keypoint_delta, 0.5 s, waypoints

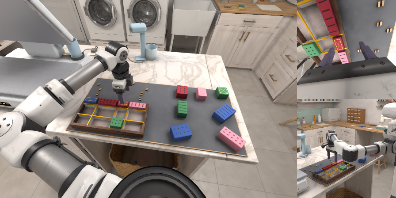R -113 484 452, 0 100 1, 16 -1 99, 78. Base. Head 9 49. Camera 1449, 0 75 66, 100 0 0

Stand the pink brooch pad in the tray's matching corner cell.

R708500530501500501501500501 B500500500
